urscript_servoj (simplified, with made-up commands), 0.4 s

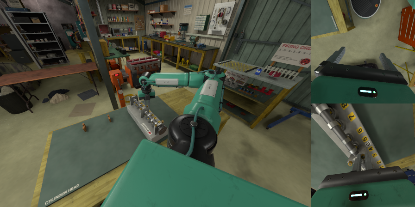R joints 88 100 -94 111 -92 85 64, 390 -593 178, 0 0 -100, -79 -61 -1, 11. L joints 159 55 -114 110 -43 110 -91, 377 296 575, -1 0 -100, -57 82 1, 110. Torso joints 720. Base. Head -66 38. Camera 89 -80 664, 32 -71 -62, -91 -41 0
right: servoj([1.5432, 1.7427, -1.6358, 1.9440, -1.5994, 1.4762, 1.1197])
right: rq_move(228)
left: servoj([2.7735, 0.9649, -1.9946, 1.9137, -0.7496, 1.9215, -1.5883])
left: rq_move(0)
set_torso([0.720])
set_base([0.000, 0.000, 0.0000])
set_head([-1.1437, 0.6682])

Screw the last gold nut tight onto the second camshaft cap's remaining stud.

right: servoj([1.5828, 1.7436, -1.6741, 1.9447, -1.6084, 1.4804, 1.9694])
right: rq_move(254)
left: servoj([2.7721, 0.9668, -1.9946, 1.9175, -0.7509, 1.9194, -1.5869])
set_torso([0.722])
set_base([0.000, 0.000, -0.0003])
set_head([-1.1421, 0.6681])
